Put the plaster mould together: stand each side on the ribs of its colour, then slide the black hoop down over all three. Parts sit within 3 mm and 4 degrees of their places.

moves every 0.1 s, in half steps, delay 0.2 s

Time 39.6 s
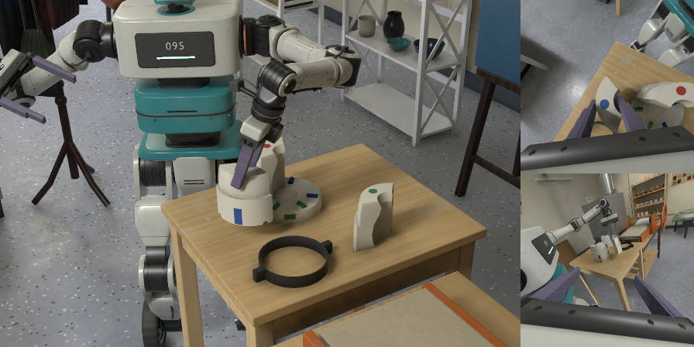C529 R367682677589534470457541420128e314710753 L480709614466594508535505593050e540666670

L533490499500464500500
L533490499500464500500
L533490499500464500500
L533490501500464500500
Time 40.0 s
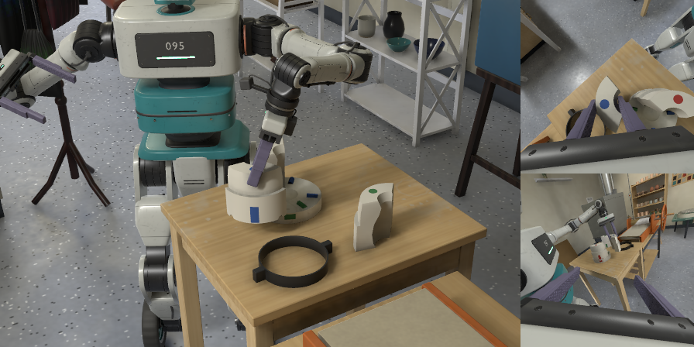C529 R367682677589534470457541420128e314710753 L487707614466594498508505600050e548666675

L533492503500464500500
L532492506500464500500
L532492508500464502500
L532492508500464502500
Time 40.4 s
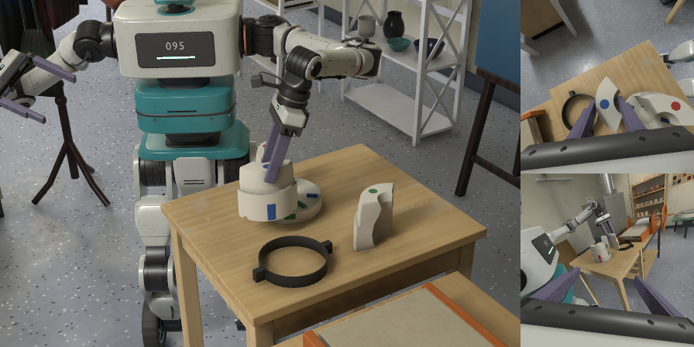C529 R367682677589534470457541420128e314710753 L494706614468594488479505598050e554665681

L533494509500464500500
L531494512500464500500
L530494514500464500500
L528496517500464500500
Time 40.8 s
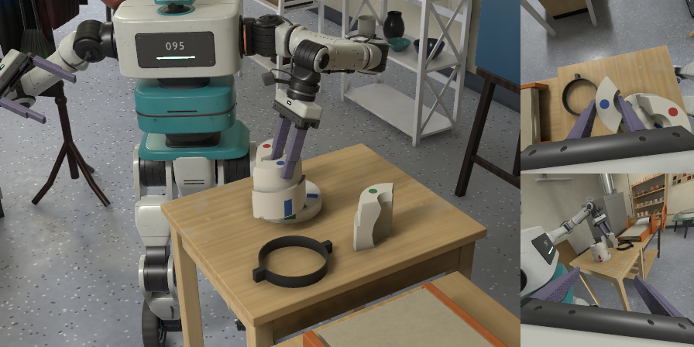C529 R367682677589534470457541420128e314710753 L502705616472594479452505588050e560665688

L528496519500464500500
L527496521500464500500
L525494523500464500500
L525494523500464500500e514494526
